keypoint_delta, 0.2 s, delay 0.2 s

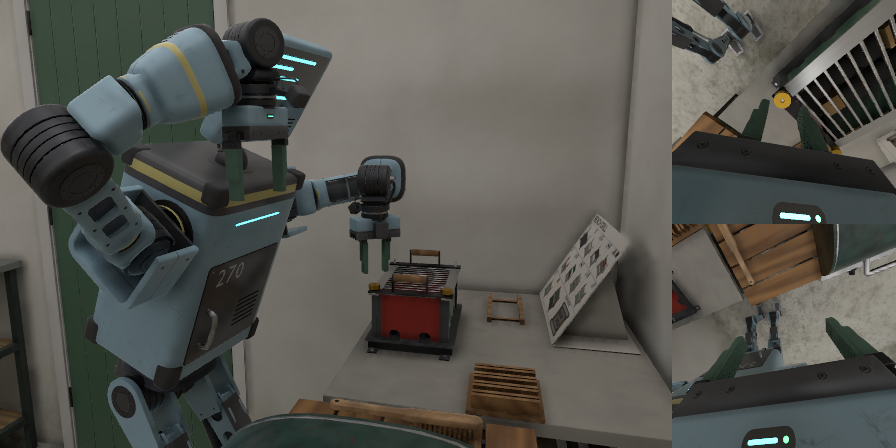R -118 90 823, 0 100 0, -41 0 -91, 110. L 87 331 1250, 0 100 0, 95 0 32, 41. Base. Camera 532, 0 18 98, 100 2 0

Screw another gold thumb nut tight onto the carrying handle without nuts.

R500500500 L533471551488499523515499478 B500500500
